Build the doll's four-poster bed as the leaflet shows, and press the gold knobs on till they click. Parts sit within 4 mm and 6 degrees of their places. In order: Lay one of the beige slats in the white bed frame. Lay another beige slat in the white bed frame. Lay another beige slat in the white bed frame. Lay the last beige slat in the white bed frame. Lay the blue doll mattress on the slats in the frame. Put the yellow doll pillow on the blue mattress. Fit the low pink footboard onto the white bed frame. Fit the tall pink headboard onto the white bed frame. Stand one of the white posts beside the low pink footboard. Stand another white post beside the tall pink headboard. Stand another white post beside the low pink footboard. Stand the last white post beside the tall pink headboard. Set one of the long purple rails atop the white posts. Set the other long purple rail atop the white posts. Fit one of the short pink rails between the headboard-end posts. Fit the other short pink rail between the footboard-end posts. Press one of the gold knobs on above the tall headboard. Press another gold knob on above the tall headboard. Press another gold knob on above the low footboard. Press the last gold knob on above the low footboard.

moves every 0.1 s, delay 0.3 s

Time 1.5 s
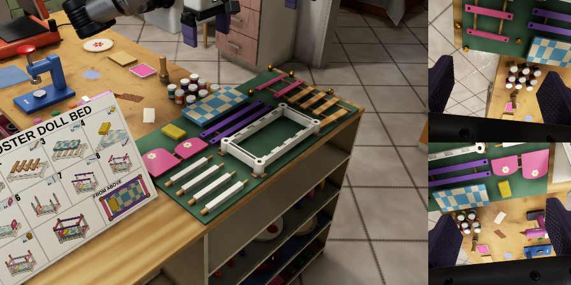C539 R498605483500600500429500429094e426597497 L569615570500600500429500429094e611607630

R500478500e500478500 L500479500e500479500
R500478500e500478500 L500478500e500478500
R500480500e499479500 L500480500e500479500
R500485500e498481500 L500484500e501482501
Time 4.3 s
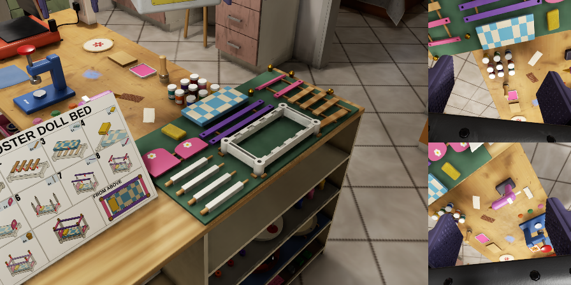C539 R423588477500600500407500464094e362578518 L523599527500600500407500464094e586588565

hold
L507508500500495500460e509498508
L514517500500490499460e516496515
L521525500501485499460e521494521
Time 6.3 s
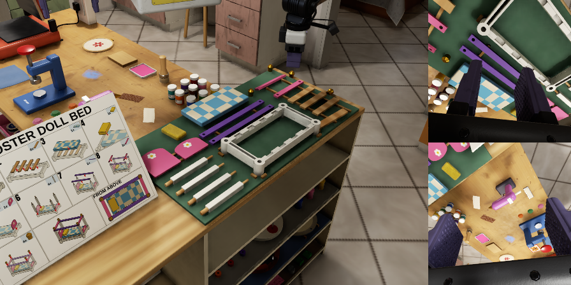C539 R423588477500600500407500464094e362578518 L562646527504600504480505402039e607598591

L526531500500481498500
L526531500499481498500
L526532500499481498500
L526531500499481498500
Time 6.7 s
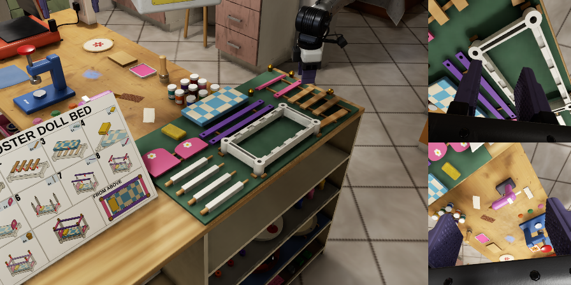C539 R423588477500600500407500464094e362578518 L573660527506600506509505401039e609604595

L526531500499481497500
L525531500499481497500
L524531500499482498500
L517528500499487499500
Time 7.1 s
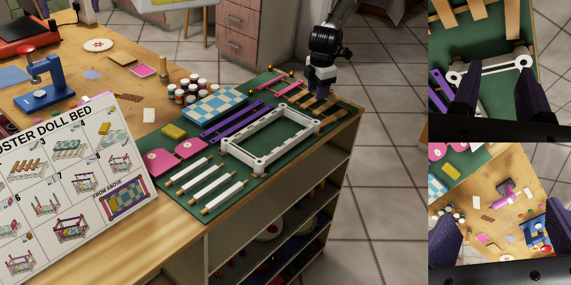C539 R423588477500600500407500464094e362578518 L584673527507600506536503407039e610610599

L509523500499493499500
L502514500e499503499
L500505500
L500500499500500500500
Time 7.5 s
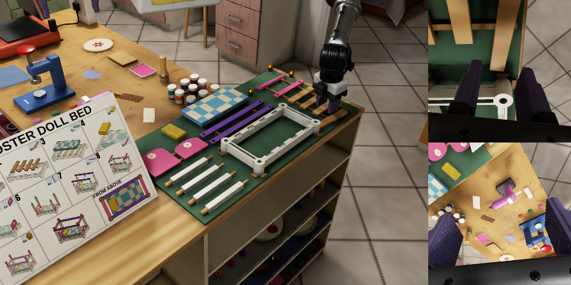C539 R423588477500600500407500464094e362578518 L592685527508599507556502417039e609616600

hold
hold
L500511501500500499500
L500522501
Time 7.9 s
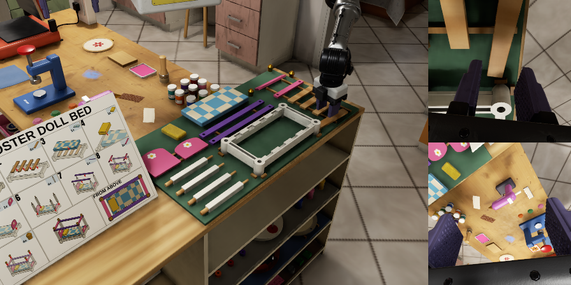C539 R423588477500600500407500464094e362578518 L593688527508599507557501418039e609616599

L499527501500500499500
L499523500
L500517500
L500510500
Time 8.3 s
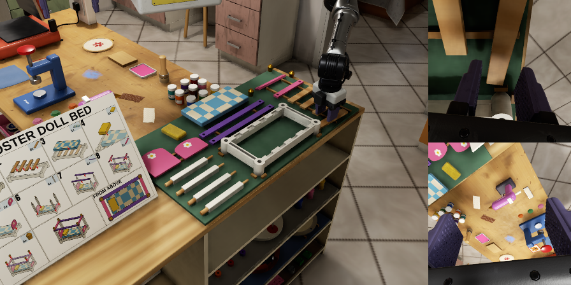C539 R423588477500600500407500464094e362578518 L593694527509599507557501418039e608619598

L500504500
hold
hold
L500500500500500500461
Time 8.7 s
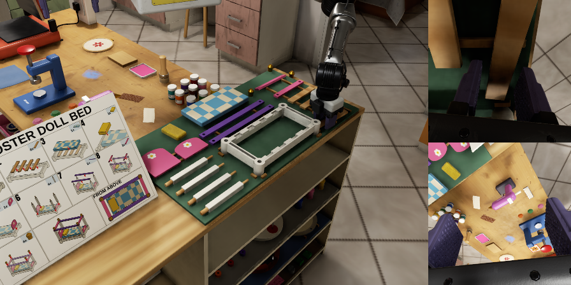C539 R423588477500600500407500464094e362578518 L592700527510599507557500418039e606622597

hold
hold
hold
hold
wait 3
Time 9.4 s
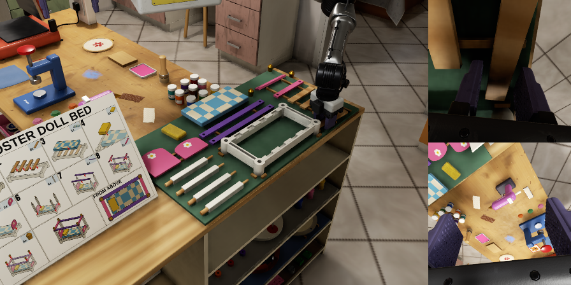C539 R423588477500600500407500464094e362578518 L592700527510599507557500418033e606623597

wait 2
L500490500500503500500
L500480500500507501500
L500474499500513502500e506484504
L500475499501517502500
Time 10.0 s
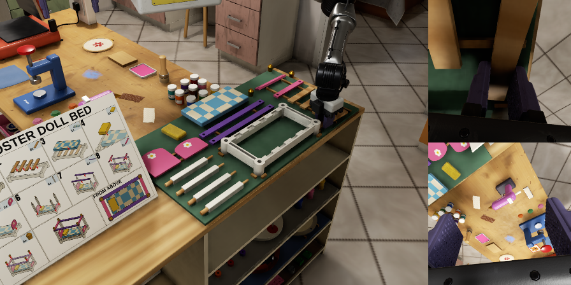C539 R423588477500600500407500464094e362578518 L592700527510599507557500418023e606623597

L497477500501520502500
L494480500501520503500
L491483499501520503500
L488487499501520502500
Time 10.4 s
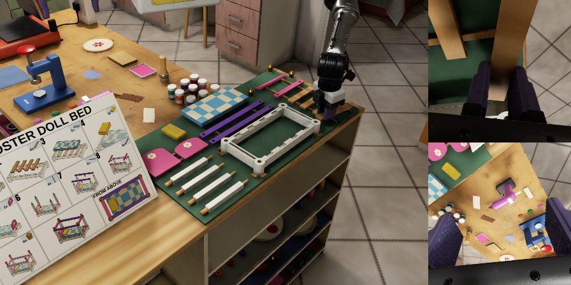C539 R423588477500600500407500464094e362578518 L592690527509599505542501409023e608617599

L483492498500520502500
L479495498500519502500
L477497498500519502500
L475499498500520502500e497498492
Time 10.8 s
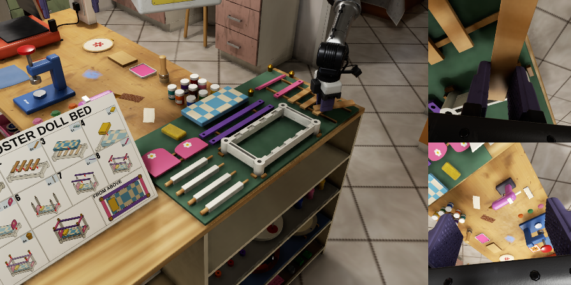C539 R423588476500600500407500464094e362578518 L589683527507600504514503401023e609614600

L474500498500520502500e496498490
L474500498500520502500
L475500498500520502500
L474500498500520502500
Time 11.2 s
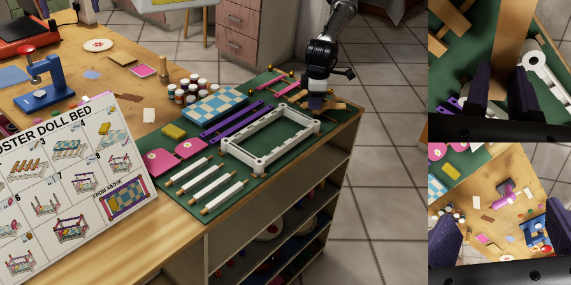C539 R423588477500600500407500464094e362578518 L579682526505600503485503401023e608614597

L474500498500519502500
L475501498499519502500
L476502498499520501500
L478504499499519501500
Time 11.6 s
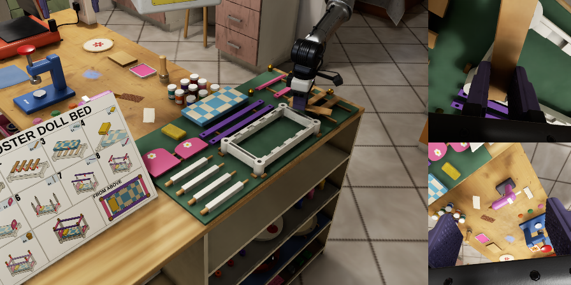C539 R423588477500600500407500464094e362578518 L569682525503600501457502410023e606614593

L484510499500513501500
L492517500500507501500e495505494
L497513500e497503497
L499505500
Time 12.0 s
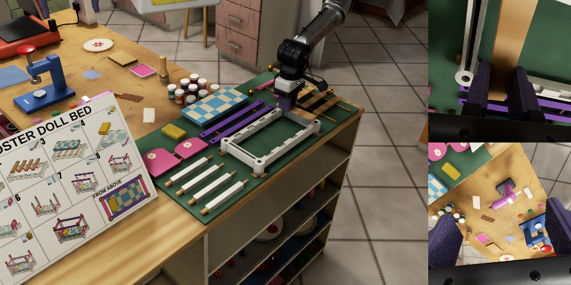C539 R423588477500600500407500464094e362578518 L558683524501600500433500425023e604616589

hold
hold
L501504500
L501508500
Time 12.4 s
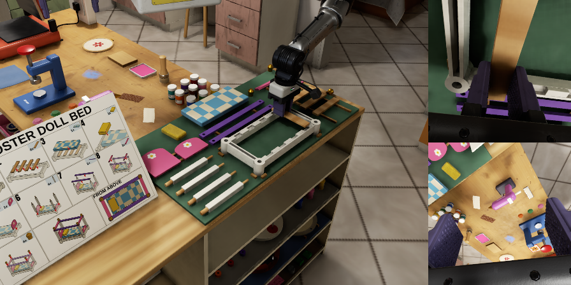C539 R423588477500600500407500464094e362578518 L556687524500600500429500430023e602617588

L500509500
L500508500
L500506500
L500504500
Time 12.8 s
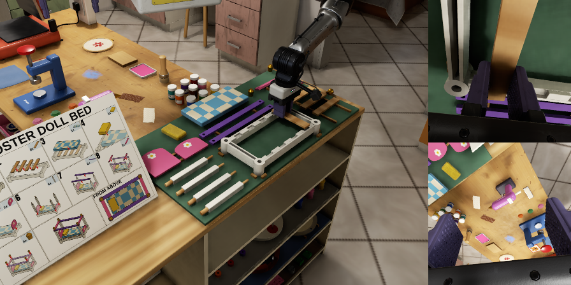C539 R423588476500600500407500464094e362578518 L556689524500600500429500430023e602618588

L500502500500500499500
hold
hold
L500501500500500500514
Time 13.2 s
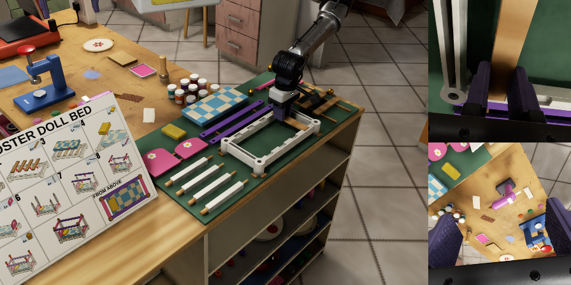C539 R423588477500600500407500464094e362578518 L556692524500600500429500430023e602620587

L500501500500500500513
hold
hold
hold
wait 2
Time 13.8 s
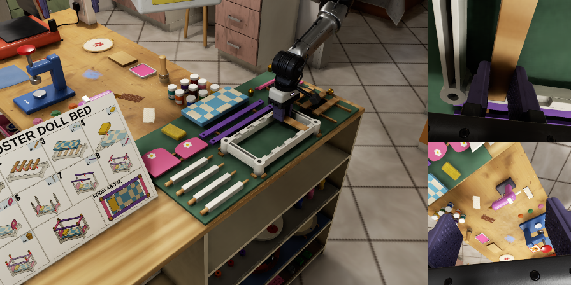C539 R423588477500600500407500464094e362578518 L556692524500600500429500430024e601620587

hold
L501487501
L504475503500502500500
L509477505500508500500
L514488509500515500503
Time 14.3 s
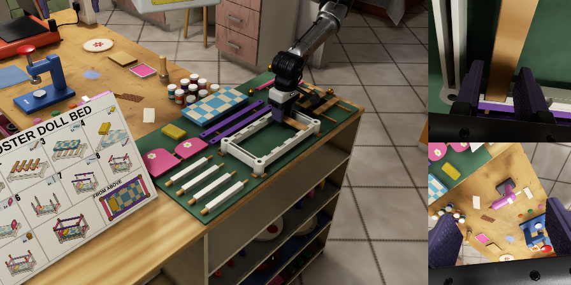C539 R423588477500600500407500464094e362578518 L556692524500600500429500430036e601620587

L518496512500518500500
L520499514500519500500
L521500514501519500500
L521499513501519500500e510491517
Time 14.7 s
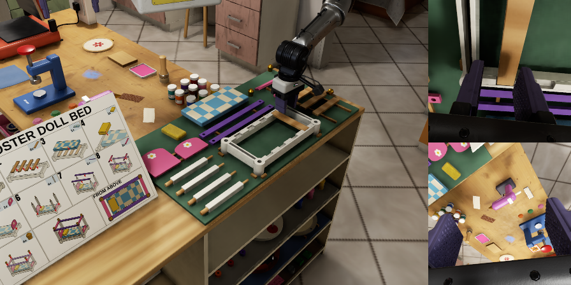C539 R423588476500600500407500464094e362578518 L560684526501600499422500438036e605615591

L521499513500519500500
L521499514500519500500
L521500515500518500500
L521500514500518500500
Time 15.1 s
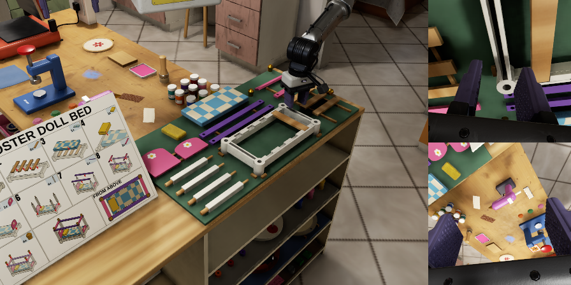C539 R423588477500600500407500464094e362578518 L568684532500600500408500462039e609613598

L521500513500519500500
L521499513500519500500
L521499514501519500500
L521499514501519500500
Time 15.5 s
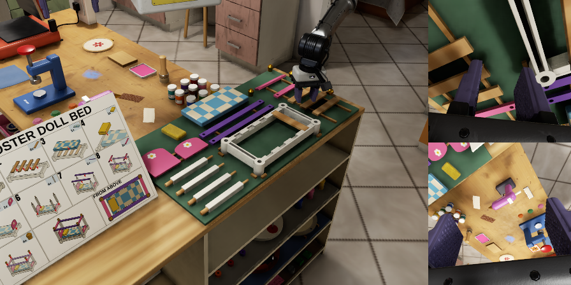C539 R423588477500600500407500464094e362578518 L577683538500600499401500488039e613611607

L521500514500518500500
L521500514500518500500e504494517
L521500514500519500500e504493517
L521499513500519499500
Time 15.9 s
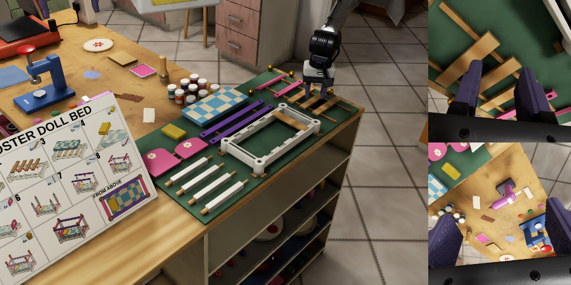C539 R423588477500600500407500464094e362578518 L586683544500600500401500516039e615609615

L521499514500519499500
L521499514500519500500
L520501513500518500500
L518503511500517500500
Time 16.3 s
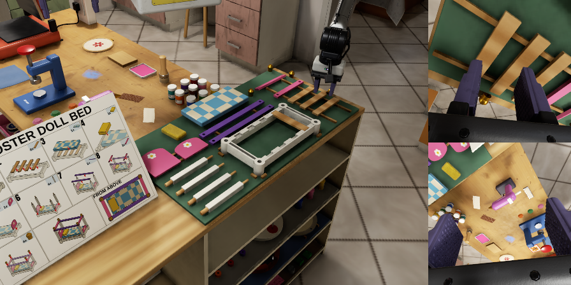C539 R423588476500600500407500464094e362578518 L595683550500600500409500542039e617607622

L512508507500514500500
L505512504500509500500
L501509501500504500500
L500504500
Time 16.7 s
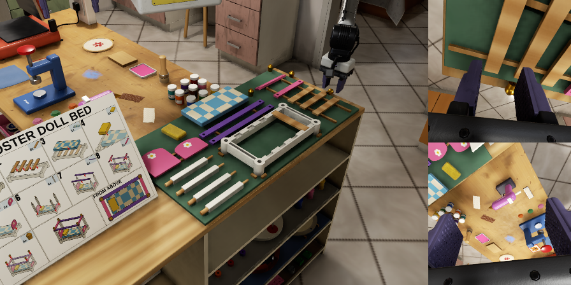C539 R423588477500600500407500464094e362578518 L603683555500600500424500565039e618606629

L500500500500500500500
L500500500
L500502500
L500512500
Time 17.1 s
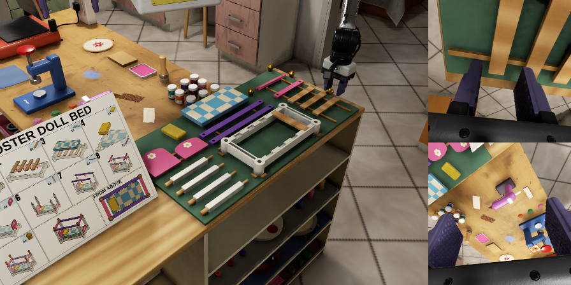C539 R423588476500600500407500464094e362578518 L604687556500600500429500571039e617607629

L500522500501500500500
L499526500
L499523500
L500516500e499502494
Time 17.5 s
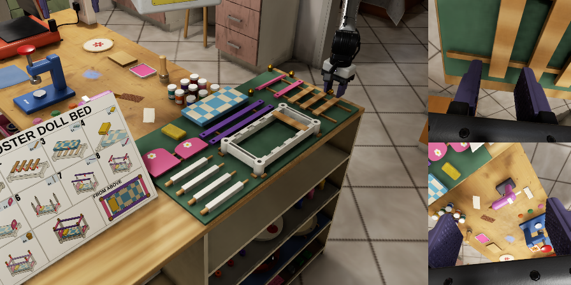C539 R423588477500600500407500464094e362578518 L604690556500600500429500571039e617607629

L501510500
hold
L500502500
hold
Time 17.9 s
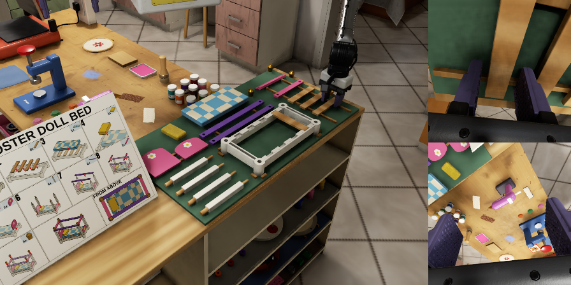C539 R423588477500600500407500464094e362578518 L604698556500600501429499571039e617611625

L500500500500500500461
hold
hold
hold
hold
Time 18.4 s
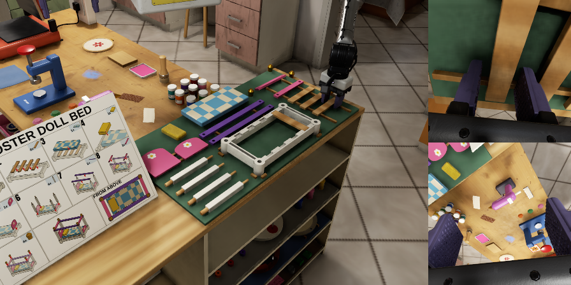C539 R423588476500600500407500464094e362578518 L604699556500600501429500571039e617611625

hold
hold
hold
L499485499
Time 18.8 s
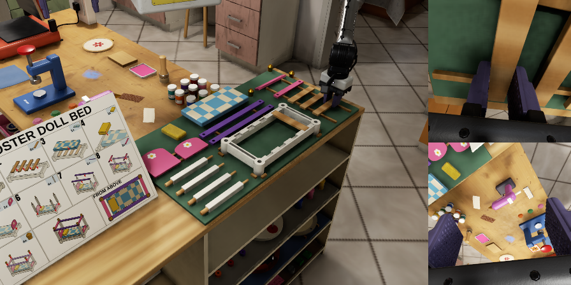C539 R423588477500600500407500464094e362578518 L604699556500600501429500571023e617611625

L497471498500499500500
L493468494500494500500
L487476491500488500500
L481485487500483500500
L478491484500481500500
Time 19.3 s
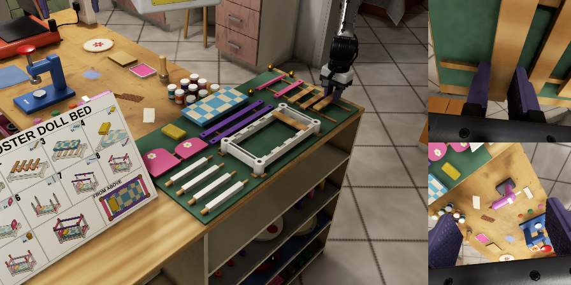C539 R423588477500600500407500464094e362578518 L604691555500600500428500570023e617609626

L476496482500481500500
L475498482500481500500
L474499482500480500500
L473499482500480500500e494502475
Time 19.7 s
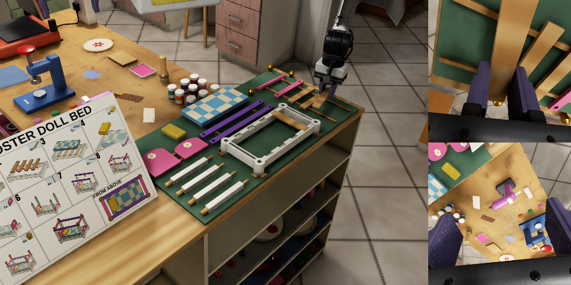C539 R423588477500600500407500464094e362578518 L596686550500600501413500550023e617608623

L473498481500481501500
L474498481500481501500
L474499481500481500500
L474499481500481500500
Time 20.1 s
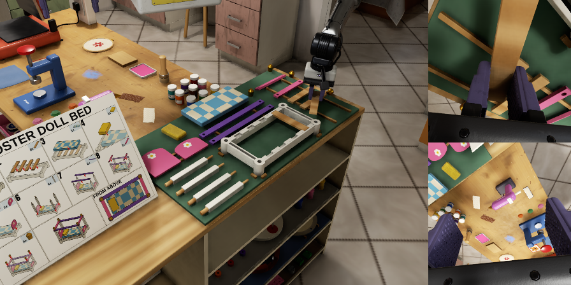C539 R423588477500600500407500464094e362578518 L585685542500600501403500524023e615609613

L474498481499480500500
L474498482499480500500
L474498482500481500500e489502476
L474498481500481500500
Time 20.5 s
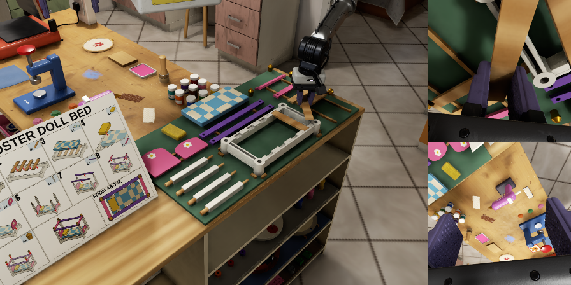C539 R423588477500600500407500464094e362578518 L574684534499600501400499496023e611611603

L474498481500480500500
L474499482500480500500
L474499482500481500500
L474499481500481500500
